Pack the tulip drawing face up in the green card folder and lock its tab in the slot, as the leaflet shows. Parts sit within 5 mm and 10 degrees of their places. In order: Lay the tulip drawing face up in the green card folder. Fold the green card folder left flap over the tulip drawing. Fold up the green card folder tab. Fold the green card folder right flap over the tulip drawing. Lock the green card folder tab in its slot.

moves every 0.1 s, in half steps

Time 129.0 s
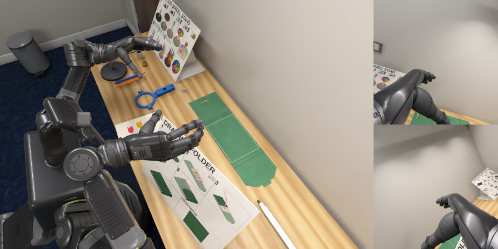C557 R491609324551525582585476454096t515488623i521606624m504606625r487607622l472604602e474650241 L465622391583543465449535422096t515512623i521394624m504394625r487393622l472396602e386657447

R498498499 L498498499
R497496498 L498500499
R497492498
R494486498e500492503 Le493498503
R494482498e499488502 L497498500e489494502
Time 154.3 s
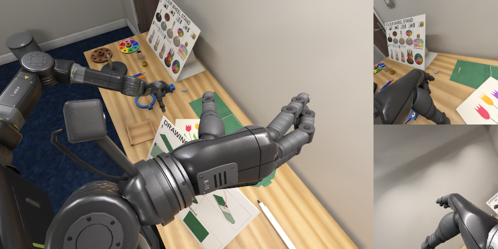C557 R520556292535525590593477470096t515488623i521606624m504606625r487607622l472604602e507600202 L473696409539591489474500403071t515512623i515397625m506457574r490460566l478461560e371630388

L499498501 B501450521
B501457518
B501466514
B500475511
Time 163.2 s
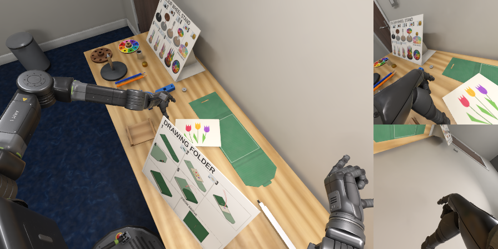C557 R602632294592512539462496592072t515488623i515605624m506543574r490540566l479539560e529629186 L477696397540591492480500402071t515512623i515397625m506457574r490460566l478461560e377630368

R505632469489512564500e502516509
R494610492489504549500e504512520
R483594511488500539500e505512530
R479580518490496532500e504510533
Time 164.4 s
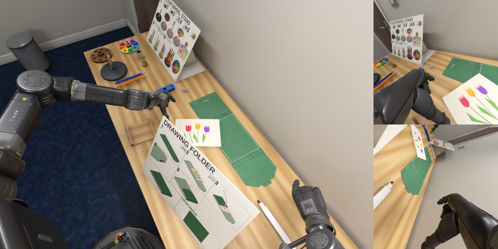C557 R591686297554578532467485593072t515488623i515605624m506543574r490540566l479539560e530636199 L477696397540591492480500402071t515512623i515397625m506457574r490460566l478461560e377630368

R479522510502494514500e500510518
R482514510502496512500e500506516
R485512507502496509500e499506511
R488510508502496506500e499506511
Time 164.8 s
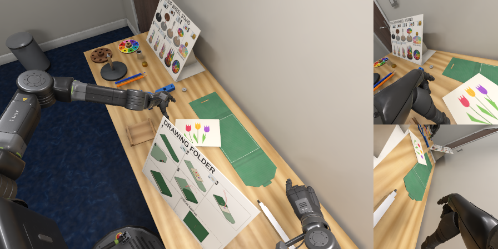C557 R587690299546582534465481592072t515488623i515605624m506543574r490540566l479539560e530638201 L477696397540591492480500402071t515512623i515397625m506457574r490460566l478461560e377630368

R491506505502498506500
R493502504
hold
hold
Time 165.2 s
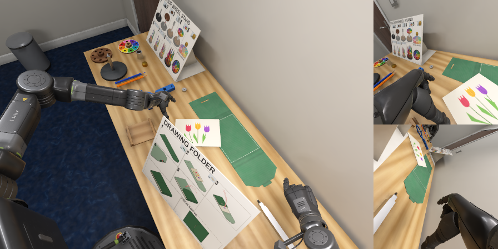C557 R586691300543583535465480591072t515488623i515605624m506543574r490540566l479539560e530638202 L477696397540591492480500402071t515512623i515397625m506457574r490460566l478461560e377630368

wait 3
R497496497
R496496495
hold
hold
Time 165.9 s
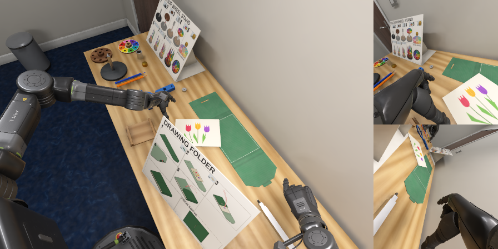C557 R586691300543583535465480591072t515488623i515605624m506543574r490540566l479539560e530638202 L477696397540591492480500402071t515512623i515397625m506457574r490460566l478461560e377630368

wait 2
R499496498 L499496498
hold
R499494498e503502503 Le500504500
Re503504500 Le498508501
Re504506499 L499498498e497512503
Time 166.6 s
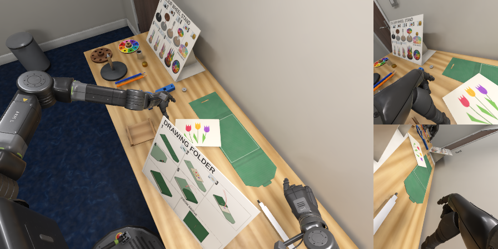C557 R586691300543583535465480591072t515488623i515605624m506543574r490540566l479539560e530638201 L477696397540591492480500402071t515512623i515397625m506457574r490460566l478461560e376631368

Re506506498 Le498512504
Re506508498 Le498514504
Re507510496 L499496498e495516504
R499494498e506512495 L499494498e495518504
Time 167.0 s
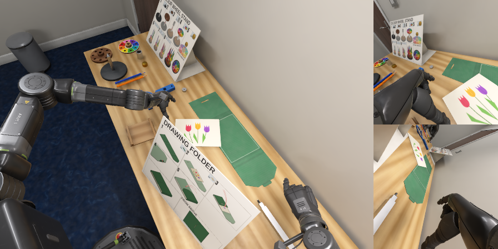C557 R586691300543583535465480591072t515488623i515605624m506543574r490540566l479539560e531640200 L477696397540591492481500402071t515512623i515397625m506457574r490460566l478461560e375633369

Re508514494 Le497520505
Re509514495 Le495522507
Re509516495 Le495526507
R499494498e508516494 L499494498e495528507
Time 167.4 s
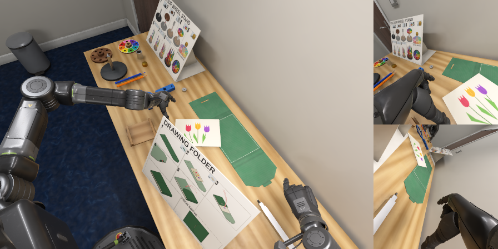C557 R586691300543583535465480591072t515488623i515605624m506543574r490540566l479539560e533643198 L477696397540591492480500402071t515512623i515397625m506457574r490460566l478461560e374638370

Re508516494 L499494498e495528507
Re509518495 Le498528507
Re509520495 Le498530507
Re509520495 Le498530507
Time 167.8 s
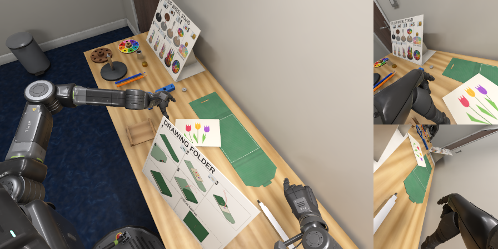C557 R586690300543583535465480591072t515488623i515605624m506543574r490540566l479539560e534646197 L477695396540591492480500402071t515512623i515397625m506457574r490460566l478461560e373644371

Re509520495 Le498532507
Re509522495 Le499532508
R497494500e509524495 L499496498e499534508
Re510526497 Le501536510
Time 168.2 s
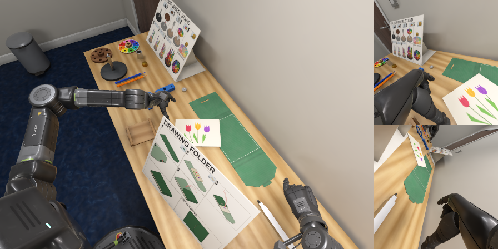C557 R586690300543583535465480591072t515488623i515605624m506543574r490540566l479539560e536650195 L477695397540591492481500402071t515512623i515397625m506457574r490460566l478461560e373651373

Re510530497 Le501540510
Re510530497 Le503540510
Re510532497 Le503542510
Re510534499 Le505542512
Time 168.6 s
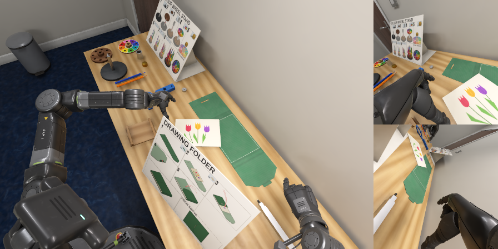C557 R586690300543583535465480591072t515488623i515605624m506543574r490540566l479539560e538656194 L477695397540591492480500402071t515512623i515397625m506457574r490460566l478461560e373659375

Re510534499 Le506542510
R499496498500498500500e510532502 Le509538511
Re510534502 Le509540511
Re510532502 L499498498e509536511
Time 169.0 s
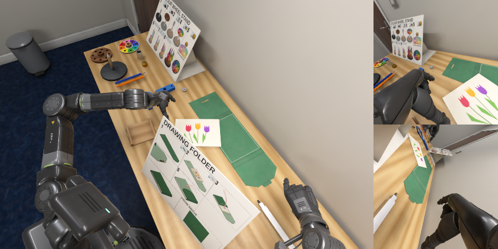C557 R586690300543583536464480591072t515488623i515605624m506543574r490540566l479539560e540663194 L477695397540591492480500402071t515512623i515397625m506457574r490460566l478461560e374667377

Re511534504 L499498498e512538511
Re512540505 Le514544514
R497498500e514542507 Le517548514
Re512540508 Le516544513
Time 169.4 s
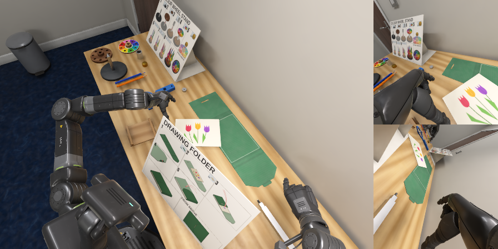C557 R586691300543583536464480591072t515488623i515605624m506543574r490540566l479539560e542671194 L477696397540591492481500402071t515512623i515397625m506457574r490460566l478461560e376676379

R497496497e511534509 Le517536511
Re511534509 L499500498e517536511
R499502498e510534512 Le517536511
Re510530512 Le516530510
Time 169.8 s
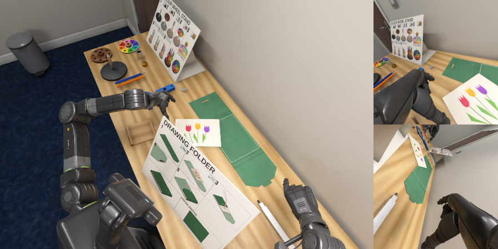C557 R586691300543583536464480591072t515488623i515605624m506543574r490540566l479539560e544678195 L477696397540591492481500402071t515512623i515397625m506457574r490460566l478461560e379683382

Re509524511 L499498498e515526508
R499494498e506518510 Le514518507
Re508516512 L497502497
L500506500e510514505
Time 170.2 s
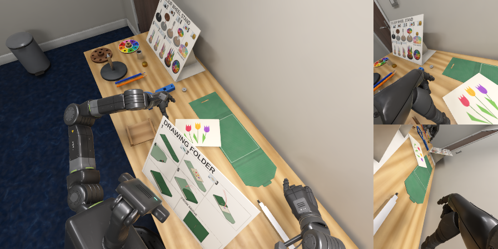C557 R586691300543583536464480591072t515488623i515605624m506543574r490540566l479539560e545683196 L477696397540591492481500402071t515512623i515397625m506457574r490460566l478461560e382688383

R498498501 Le510512505
R497502500
hold
hold
hold
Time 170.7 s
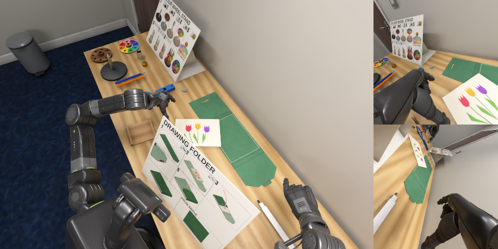C557 R586691300543583536464480591072t515488623i515605624m506543574r490540566l479539560e546683196 L477696396540591492480500402071t515512623i515397625m506457574r490460566l478461560e382689383

hold
hold
hold
hold
hold
hold
R499498498
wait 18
L492512488499504498500
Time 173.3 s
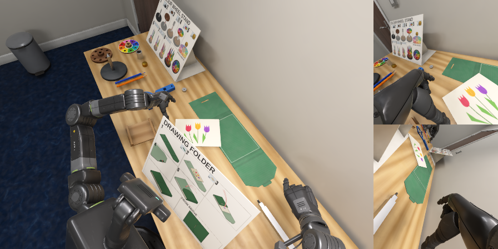C557 R586691300543583536464480591072t515488623i515605624m506543574r490540566l479539560e546683197 L477696396540591492480500402071t515512623i515397625m506457574r490460566l478461560e382689383

L486528478499510496500
L480540470498514494500
L477544467496516493500
L479544466496516493500
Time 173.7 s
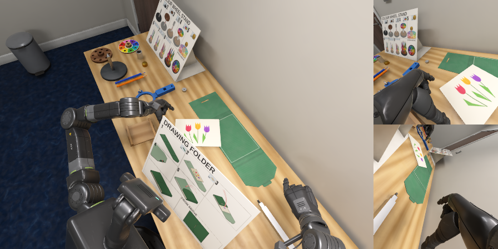C557 R586691300543583536464480591072t515488623i515605624m506543574r490540566l479539560e546683197 L473705390543589486471499404071t515512623i515397625m506457574r490460566l478461560e375695382

L480544467498514494500
L483542470496512495500
L485540476496512495500
L491532484
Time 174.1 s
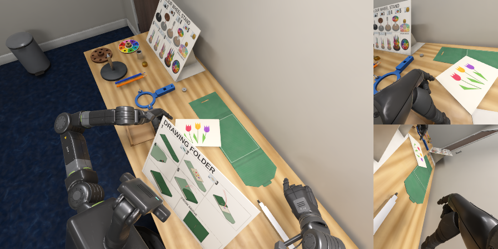C557 R586691300543583536464480591072t515488623i515605624m506543574r490540566l479539560e546683197 L470714385544588481463498407071t515512623i515397625m506457574r490460566l478461560e366700380

L498526491
L503524497
L504524499
L502514499
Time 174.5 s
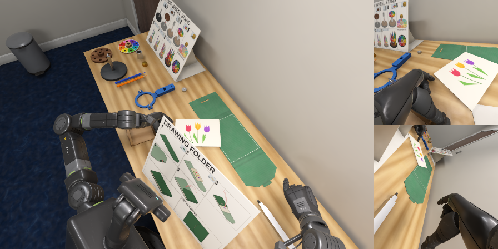C557 R586691300543583536464480591072t515488623i515605624m506543574r490540566l479539560e546683197 L471719384544588480462498407071t515512623i515397625m506457574r490460566l478461560e365702379

hold
Li500497499
Li500496499
Li499496498
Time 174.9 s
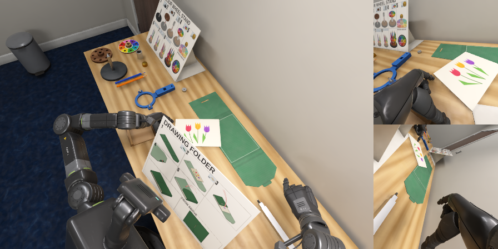C557 R586691300543583536464480591072t515488623i515605624m506543574r490540566l479539560e546683197 L471719384544588481462499407072t515512623i516395624m506457574r490460566l478461560e365702379

Li499497499
L499502498
L500506500
hold
